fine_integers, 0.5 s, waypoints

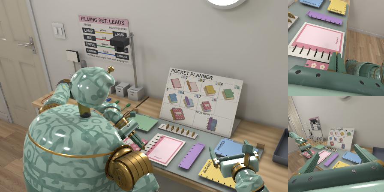R 412 -394 1084, 67 74 -7, 74 -66 12, 110. L 413 63 866, 16 -72 -67, -98 -22 0, 2. Base. Camera -329 -786 1739, 60 64 -48, 71 -71 -7
41216,-39359,108376,-17773,-9201,-17453,11000,41325,6284,86583,19412,-15530,8559,240,0,0,0

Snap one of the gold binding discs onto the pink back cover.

41233,-39386,108364,-17771,-9201,-17455,11000,40956,6175,86199,19138,-15692,8497,0,0,0,0
